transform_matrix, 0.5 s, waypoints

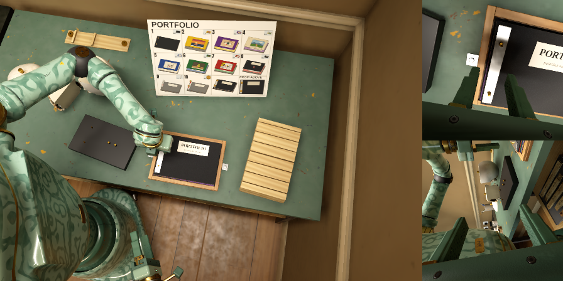R 293 -123 917, 1 99 -17, 16 -17 -97, 73. L 423 146 854, 1 1 -100, 86 -51 0, 37. Base. Camera 491 -223 2019, 9 28 -96, 94 -33 0
right matrix: 0.987 0.161 0.010 0.293 0.017 -0.166 0.986 -0.123 0.160 -0.973 -0.167 0.917; gripper: 0.073
left matrix: 0.510 0.860 0.005 0.423 0.860 -0.510 0.011 0.146 0.012 -0.001 -1.000 0.854; gripper: 0.037
base: 0.000 0.000 0.000

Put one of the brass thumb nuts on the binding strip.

right matrix: 0.987 0.161 0.010 0.293 0.017 -0.167 0.986 -0.122 0.160 -0.973 -0.168 0.917
left matrix: 0.907 0.422 0.000 0.392 0.422 -0.907 0.010 0.303 0.004 -0.009 -1.000 0.925
